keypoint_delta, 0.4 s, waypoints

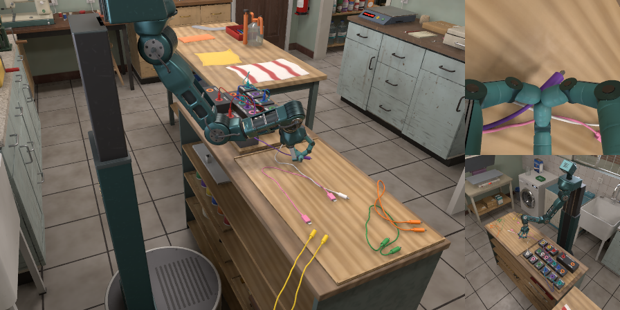R 277 786 1200, 45 89 5, 54 -23 -81, 3, tips 0 -11 136, 7 4 134, -9 5 136. Base. Camera 1717, 1 54 84, 100 -1 0

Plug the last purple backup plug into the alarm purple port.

R482466537551471494548464506t500509494i492495494m512493490 B500500501
